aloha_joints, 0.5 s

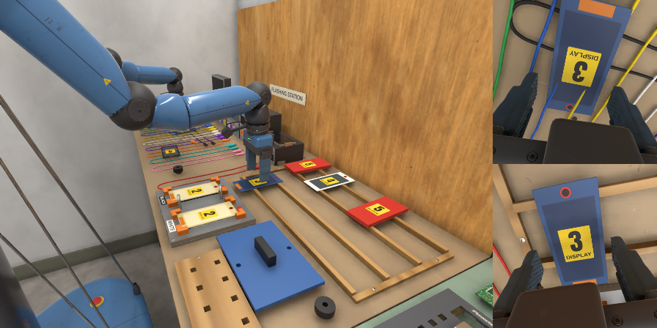R joints -5 29 63 0 -93 12, 607 -172 35, 0 0 -100, -12 -99 0, 76. L joints 27 41 40 0 -82 -21, 591 479 25, 0 0 -100, 11 -99 0, 78. Torso joints 688. Base. Camera 196 -800 405, 46 78 -42, 85 -52 -2
[0.477, 0.722, 0.704, 0.001, -1.430, -0.367, 0.83, -0.081, 0.513, 1.107, 0.004, -1.618, 0.204, 0.81, 0.688, 0.000, 0.000, 0.000]

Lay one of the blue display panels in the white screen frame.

[0.477, 0.722, 0.704, 0.002, -1.430, -0.367, 0.83, -0.077, 0.515, 1.032, 0.004, -1.545, 0.200, 0.81, 0.688, 0.000, 0.000, 0.000]
